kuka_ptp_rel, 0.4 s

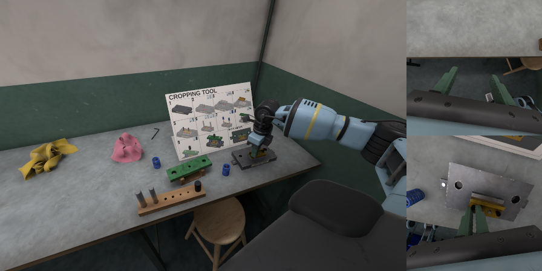R joints 78 73 -60 96 -100 86 6, 460 -485 62, -1 0 -100, 25 -97 0, 8. L joints 60 74 -35 127 -108 73 20, 461 330 146, 42 -20 -89, -44 -90 0, 68. Torso joints 426. Base. Head -32 39. Camera 176 -45 546, 66 -41 -63, -53 -85 0

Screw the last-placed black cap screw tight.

R: PTP_REL {A1 -1.27, A2 -0.28, A3 1.56, A4 0.71, A5 -0.72, A6 0.40, A7 28.67}
R: GRIP(0.0)
L: PTP_REL {A1 -0.03, A2 0.04, A3 0.01, A4 -0.01, A5 0.03, A6 -0.05, A7 -0.03}
